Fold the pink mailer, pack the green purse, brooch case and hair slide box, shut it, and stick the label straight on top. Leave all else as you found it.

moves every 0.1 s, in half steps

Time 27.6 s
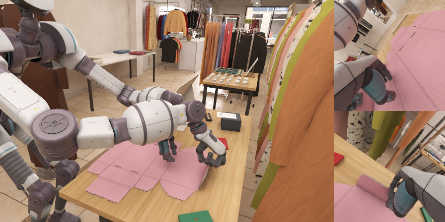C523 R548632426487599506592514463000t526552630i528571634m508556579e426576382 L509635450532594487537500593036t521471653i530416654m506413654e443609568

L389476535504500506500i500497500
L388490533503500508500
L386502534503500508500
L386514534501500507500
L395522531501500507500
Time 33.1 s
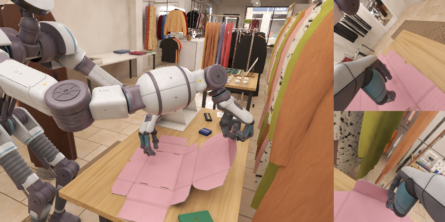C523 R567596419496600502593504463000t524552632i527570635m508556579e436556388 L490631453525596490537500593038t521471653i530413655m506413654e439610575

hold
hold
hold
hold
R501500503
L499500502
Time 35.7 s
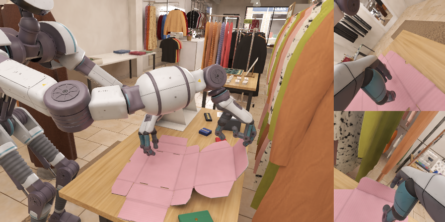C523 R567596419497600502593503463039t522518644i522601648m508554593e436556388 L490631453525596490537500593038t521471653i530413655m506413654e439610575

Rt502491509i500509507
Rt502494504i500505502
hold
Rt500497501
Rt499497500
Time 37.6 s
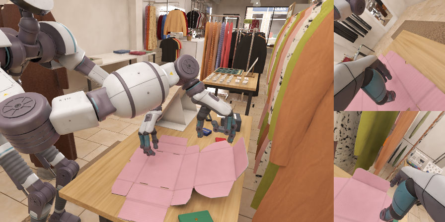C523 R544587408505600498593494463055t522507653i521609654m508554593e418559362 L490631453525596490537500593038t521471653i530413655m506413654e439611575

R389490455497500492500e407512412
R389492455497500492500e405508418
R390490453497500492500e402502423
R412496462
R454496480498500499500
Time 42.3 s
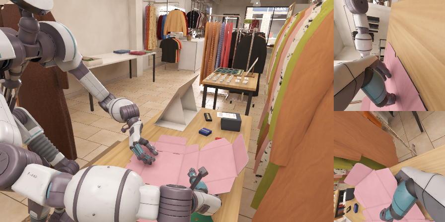C523 R537625396506520598574565482055t522507653i521609654m508554593e401593364 L490640451574562476523510597053t519479653i529406655m506406654e407629587

R467474551493500471500 Li502499500
R443464537492500457500 L498524499t513501501
R422466525490500448500 Lt514500501
R416476523489500443500e376558475
R413484521489500445500e378556485
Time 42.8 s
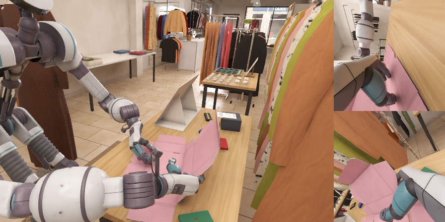C523 R521618404515526595593529477055t522507653i521610654m508554593e376605357 L490640451574562476523510597054t519480654i530406655m506406654e407629587

R413486520489498450500i500499500e387554495 Lt515499500
R413492521490498457500e396550504
R414496522492498464500i500497501e403542509 Lt516499500
R414504524491498470500e406534512
R415514525488496473500i500496501e409532514 Lt516498500
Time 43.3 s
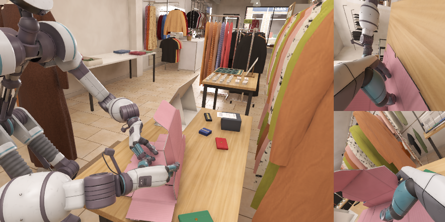C523 R499617408525528593597495475056t522507653i521612655m509555593e349616356 L489640451574562476523509597054t519480653i530406654m506406654e407629587

R419528526486496477500i500494500 Lt517498500i503499500
R423540528485498478500i500494500 Lt517497500
R427552528487498479500
R438556523490498478500i500493501 Lt518496500
R463542515494496484500 Li501500501
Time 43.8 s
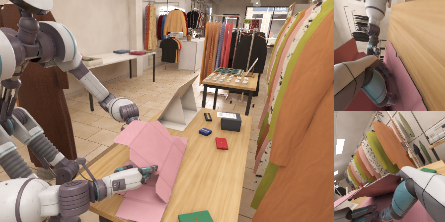C523 R481627412532532589594475476056t522507653i521612654m509553592e328625364 L489640451574563475524510597053t521479653i531405654m506406654e408629588

R486520512m499500501 Lt517497499
Ri500491501m499501502 Li500500501
hold
Ri500490500m499502502 Lt516497500i500501500
R522490505499496506500 Li500501500
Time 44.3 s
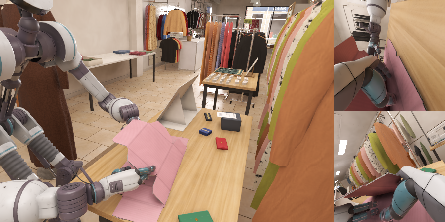C523 R480628413532532589593474476055t522507653i522612655m509553592e325627367 L489640451574562476523509597053t522479652i531405655m506406654e407629587

R551464498504496517500i500489500
R581446489508496523500m499503503
R599450481513496525500i499491501e607450454 Lt517496500i501501500
R607464478515496526500
R611478474515498526500
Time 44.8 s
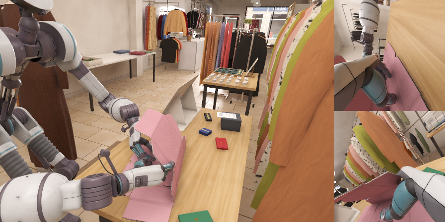C523 R500617410522527594598498478053t522507653i522609655m509552591e346617357 L490640452575562477523508597053t521479653i530405655m506406654e407629587

R607496469510502528500 Lt517496500
R600514464503502529500 Li501502499
R568532457487502521500
R521550446466502507500m499505505
R481560438451500497500i499495500 Li501502500
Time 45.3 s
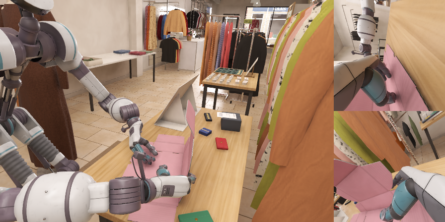C523 R516621402517535592596514477052t522507653i521603655m508556594e367608355 L490640451575562477523509597050t521476653i530406654m506406654e408629587

R464560437444498494500i499499500m501500499e462462451 Lt518500500
R457554447449496493500i500503500m501499499e455464453
R450538464459496495500i500504500 Lt517500500
R438522487473498497500i500505500m500499499
R430500511m500499499 Lt517501501i501501501
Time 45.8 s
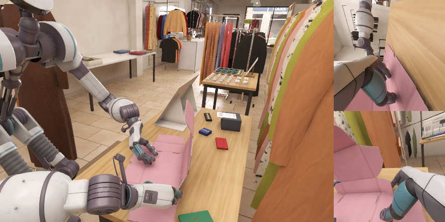C523 R504633390518566573597500477054t522507653i521608655m508555594e355601344 L490640451575562476523509597050t521477653i530406654m506406654e408629587

R429492533i500502500
R441490551i501500499 Lt516501501
R465496566 Lt516502500
R496498575 Li501500500
R520500576
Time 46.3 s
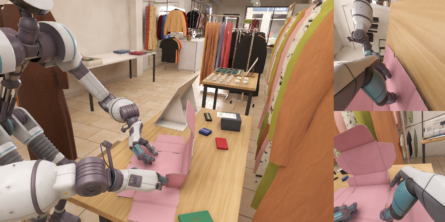C523 R492632403518567572597499476055t522507653i521609654m508554593e345600341 L489640451575562476524509597050t521477653i530407655m506406654e408629587

R533498575
R522498535 Lt515502500i501499499
R497494471 Lt515503500
R476492414e462456462
R465492394i500500501 Li501500500
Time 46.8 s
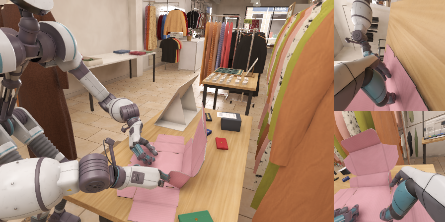C523 R492630402518567572597500476055t522507653i521609654m508554593e347600342 L489640451574562476523509597051t521477653i530406654m506406654e408629587

R473494415 Lt515504501
R488500456 Li501499501
hold
Li501498501
hold
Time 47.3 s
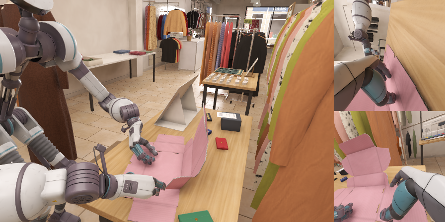C523 R490629393518567572597500477055t522507653i521609655m508554593e342595338 L489640451574562476524509597050t521477653i530407655m506406654e408629587

R498502504497500501500t500501500 L501522503t508501501i501501500m500501500
R486496529482502506500t500505500i500497500e502470481 L503504503499500508500t503496500i500505500m500505500
R472490555466504507500t500507497i500493497e503464477 L507484505500498511500t501496500
R461484575455506509500t501510490i501490491 L514464508503498514500t501495500m500505500
R452490586448508510500t502510485i502490486 L535448519507498529500t500495499i500503499m500501500
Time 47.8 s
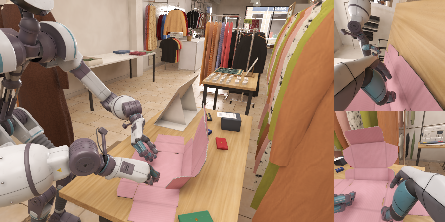C523 R485628402516580558597499474043t522515650i522601652m508554593e342591335 L491637452571567477522510597042t522473653i530411655m506411654e411628587

R448494595441508510500t500503494i501496492 L555444528514498549500t499500500i500501500
R447506604436510512500t500500497i501497493 L573452518517498562500t499500500e618430457
R447516610433510515500t500503495i501497493 L577468498519498567500t501488498i500508499m500505499e615436423
R443526613431510514500t498503495i500499497 L573490470520498570500t500500501i500501500m500501500
R444532611433510515500t500502496 L570506447521496568500t500498500i500501500
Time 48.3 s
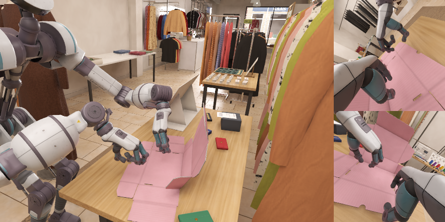C523 R469631428510599501594491467032t522522638i524594638m508554593e360603348 L507629453525597491516505599032t522467653i530416654m506413654e438612574

R460526579451508512500 L558526431518496560500t499506501i500496501m500500501
R482512538 L548538427516496550500
L528544449510498533500t500502500m500501500
L511540474
L501540498
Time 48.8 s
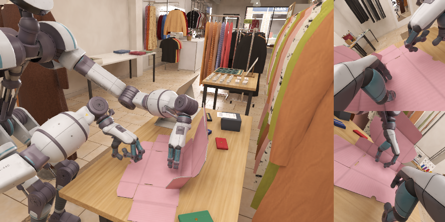C523 R465634434506599486594489466033t523521637i523595639m508554593e372610359 L513639441494600501513500599037t521471653i530413655m506413654e451604547

L500538504
L501528503
R501504498
hold
hold
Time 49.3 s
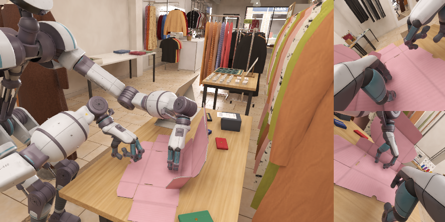C523 R465634434506599485594489467033t523521637i523595639m508554593e372610359 L514640441495600501513500599037t522471653i530413655m506414654e450605547

Lm500499501
R504512502e501498498
R511538505e498506504 Lt499501501
R515558506e493514510
R512560507e489516511 Lt498501501m500498502
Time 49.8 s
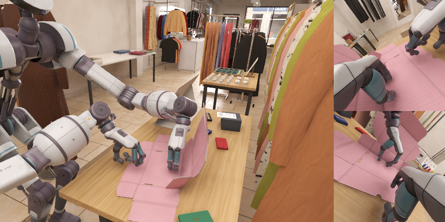C523 R466640435506599485594490466033t523521637i523595639m508554593e371611360 L514640441495600501513500599037t522471653i530413655m506414654e450605547

R507544503
R504524500 Lt498501500
hold
Rt502499502 Lm500497501
hold
Rt502498503 Lt498501500
R510512496 Lm500497501
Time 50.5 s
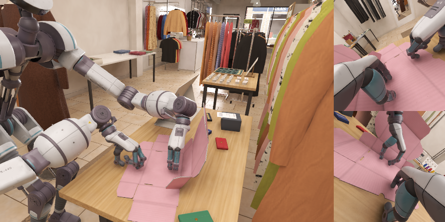C523 R467644436506599486594490467032t522522636i523595639m508554593e370612360 L514640441496600501513500599037t522471653i530413655m506414654e450605547

R519512495t502498503i500499500
R524512495t503499503
R524512495 Lm500497502
R522512494 Lm500496502
R520512493t503500502
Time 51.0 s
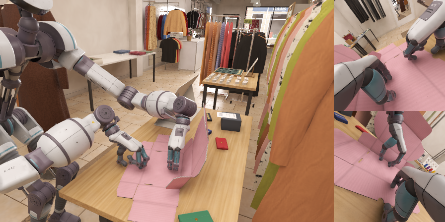C523 R470643435505599486594491467034t523520638i524595639m508554593e372612361 L513640441496600501513500599037t522471653i530413655m506414654e450605547

R515514496i500501500
Rt503501501
R507514494509500493500t503502501
R506512492523498488500e453496471 L502526501
R505510489532498486500t504503501e436492462 Lt498502501
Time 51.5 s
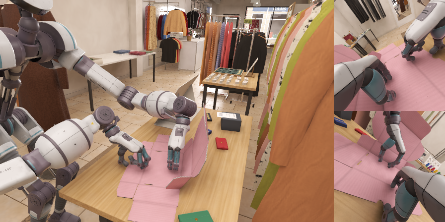C523 R472643435507599491594491467035t523519638i524595639m508554593e369612359 L513640441496600500513500599037t521470653i530413655m506414654e450605547

R503510488535498484500e430490461
R505510489535496484500t503503500 Lm501495502
R504510491534494486500t503504500 Lt498502500
R506510496524484489500
R510508502514472493500t502504500 Lm500495502
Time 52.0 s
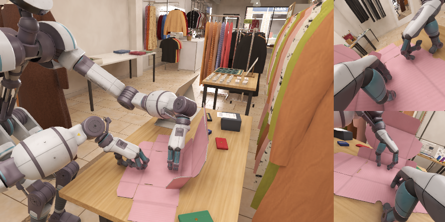C523 R471643435516596522595490471034t525520639i524595639m508554593e354608350 L514640441496600501513500599037t522471653i530413655m506414654e450605547

R510508507504464495500t501504499
R509506508501462498500t500504499 Lt497502500
R509508508501460498500 Lm500494502
R512506507503460499500t499504500e516454472
R512506507503458499500
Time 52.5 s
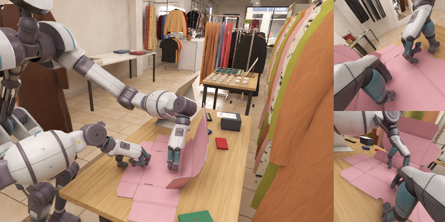C523 R472643437510596527599490500034t525521638i524595639m508554593e355598343 L514640441496600501513500599037t522471653i530413655m506414654e450605547

R512506507501460498500t498504500
R511504505499468497500
R510502502495478496500t497505499
R506498501491498492500t496506499
R506494496486518487500 Lm500493503
